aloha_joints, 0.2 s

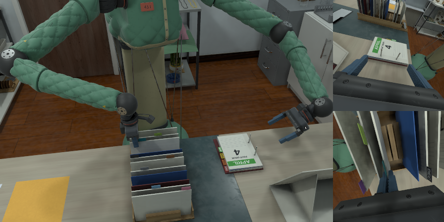R joints 65 60 -84 111 74 -76 -23, 695 -312 147, 2 8 -100, 97 -26 0, 3. L joints 58 44 -71 66 129 -79 82, 857 282 127, -23 -81 -54, -96 27 0, 110. Torso joints 778. Base. Camera 1575 -504 1012, -74 28 -62, 38 92 -3
[1.010, 0.762, -1.232, 1.158, 2.250, -1.374, 1.434, 1.00, 1.143, 1.043, -1.462, 1.934, 1.300, -1.325, -0.408, 0.03, 0.778, 0.000, 0.000, 0.000]

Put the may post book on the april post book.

[1.010, 0.762, -1.232, 1.159, 2.250, -1.374, 1.434, 1.00, 1.154, 1.049, -1.452, 1.946, 1.312, -1.341, -0.406, 0.00, 0.778, 0.000, 0.000, 0.000]
